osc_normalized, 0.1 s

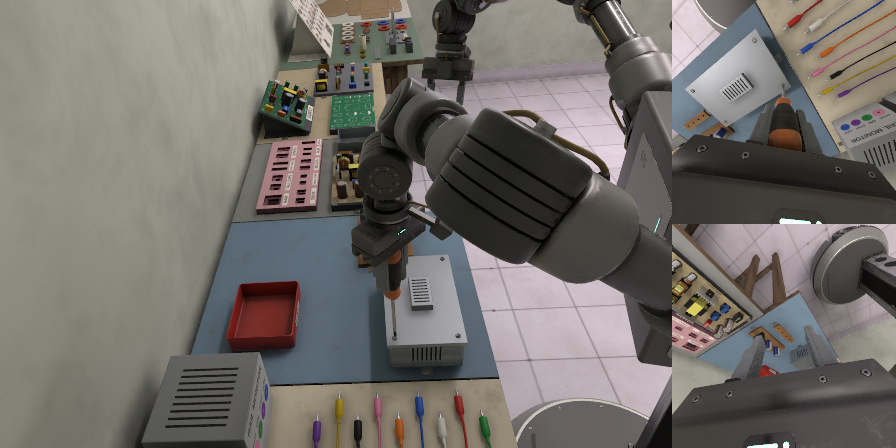R 478 -412 232, 4 34 -94, -99 12 0, 55. L 497 155 221, 0 0 -100, 52 85 0, 29. Camera 372 720 782, 27 -74 -61, -96 -27 -10

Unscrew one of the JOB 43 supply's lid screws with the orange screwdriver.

[0.000, 0.000, 0.000, 0.000, 0.000, 0.000, -0.01, -0.002, -0.004, 0.003, 0.000, 0.003, -0.350, 1.00]
